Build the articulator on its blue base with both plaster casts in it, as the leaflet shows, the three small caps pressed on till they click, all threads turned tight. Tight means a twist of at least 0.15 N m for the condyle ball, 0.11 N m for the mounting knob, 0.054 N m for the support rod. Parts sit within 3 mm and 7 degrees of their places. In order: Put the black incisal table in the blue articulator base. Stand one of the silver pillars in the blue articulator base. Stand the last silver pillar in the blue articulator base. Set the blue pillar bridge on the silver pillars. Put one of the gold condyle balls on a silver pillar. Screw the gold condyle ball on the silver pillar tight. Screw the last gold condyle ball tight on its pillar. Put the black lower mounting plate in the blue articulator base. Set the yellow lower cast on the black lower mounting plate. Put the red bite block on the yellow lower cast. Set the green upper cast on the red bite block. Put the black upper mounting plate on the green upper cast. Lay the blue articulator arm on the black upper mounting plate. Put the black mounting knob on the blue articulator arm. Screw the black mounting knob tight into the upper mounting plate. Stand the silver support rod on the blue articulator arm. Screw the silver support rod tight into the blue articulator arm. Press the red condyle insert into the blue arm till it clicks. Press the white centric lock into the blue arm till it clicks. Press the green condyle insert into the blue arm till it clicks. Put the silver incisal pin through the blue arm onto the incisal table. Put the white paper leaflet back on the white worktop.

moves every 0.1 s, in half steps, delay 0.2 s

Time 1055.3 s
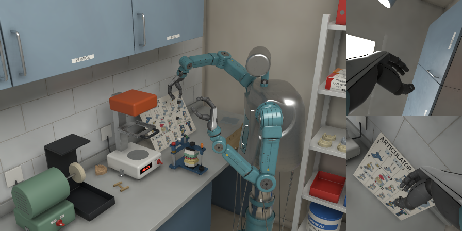C522 R502673748518597485416523550031t515524625i524570625m507570625e576624783 L525637620416447513446584496036t515479624i524428626m506428625e606726596

done
